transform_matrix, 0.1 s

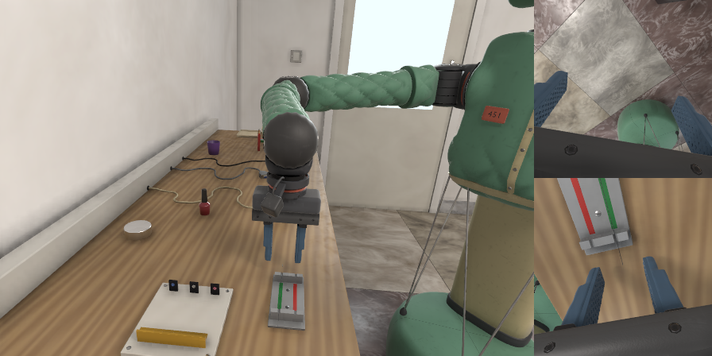R 882 -16 38, 0 0 -100, 79 -61 0, 42. L 803 411 195, 0 0 -100, 0 -100 0, 110. Camera 1184 387 365, -51 -79 -34, -85 53 3
right matrix: 0.609 0.794 -0.002 0.882 0.794 -0.609 -0.004 -0.016 -0.004 0.001 -1.000 0.038; gripper: 0.042
left matrix: 1.000 0.000 -0.002 0.803 0.000 -1.000 -0.001 0.411 -0.002 0.001 -1.000 0.195; gripper: 0.110

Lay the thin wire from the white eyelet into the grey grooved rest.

right matrix: 0.609 0.793 0.002 0.871 0.793 -0.609 0.002 -0.031 0.003 0.000 -1.000 0.073; gripper: 0.062
left matrix: 1.000 0.000 -0.001 0.803 0.000 -1.000 0.000 0.411 -0.001 0.000 -1.000 0.195
